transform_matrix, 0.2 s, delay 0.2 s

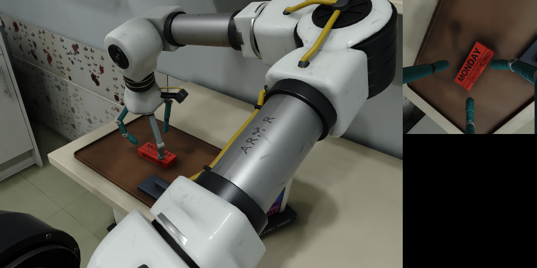R 559 92 864, 29 12 -95, -95 9 -28, 79, tips 0 -46 200, 40 23 199, -40 23 199. Camera 50 -319 1337, 72 39 -57, 50 -87 4
matrix: -0.052 -0.954 0.294 0.559 -0.989 0.091 0.119 0.092 -0.140 -0.285 -0.948 0.864; gripper: 0.079; thumb: 0.000 -0.046 0.200; index: 0.040 0.023 0.199; middle: -0.040 0.023 0.199

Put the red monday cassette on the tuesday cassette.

matrix: -0.058 -0.969 0.240 0.560 -0.995 0.077 0.069 0.092 -0.085 -0.235 -0.968 0.854; gripper: 0.080
